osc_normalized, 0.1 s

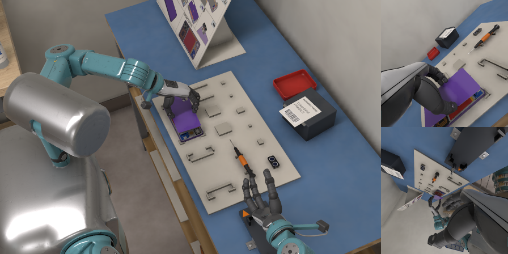R 501 -135 216, 16 89 42, -27 45 -85, 76, tips 15 1 124, 24 92 125, 7 92 125. L 449 273 67, 3 -5 -100, -100 6 -4, 55, tips 14 -15 124, 24 -83 126, 7 -86 126. Base. Camera 171 -765 1305, 17 61 -78, 92 -38 -9

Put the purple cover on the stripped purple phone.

[0.000, 0.000, 0.000, 0.000, 0.000, 0.000, -0.59, 0.000, 0.000, 0.000, 0.000, 0.000, 0.000, 0.000, 0.000, 0.000, 0.001, 0.002, -0.041, 0.023, 0.020, 0.012, 0.17, 0.000, 0.000, 0.000, 0.000, 0.000, 0.000, 0.000, 0.000, 0.000, 0.000, 0.000, 0.000]
